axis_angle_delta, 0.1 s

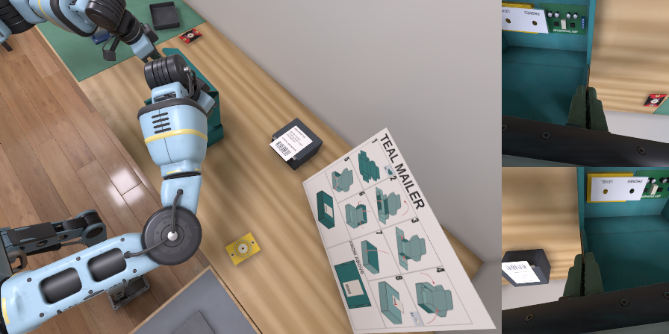R 634 -47 181, 39 10 -91, -24 97 0, 2. L 624 184 182, 41 -6 -91, 15 99 1, 2. Base. Camera 428 -472 769, 30 33 -89, 79 -60 5

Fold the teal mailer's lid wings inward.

right position: -0.6 0.6 -0.3; rotation: 0.00 -0.21 -0.98 12.3; gripper: 0.0
left position: -0.5 -0.8 -0.2; rotation: 0.00 -0.20 0.98 12.8; gripper: 0.0
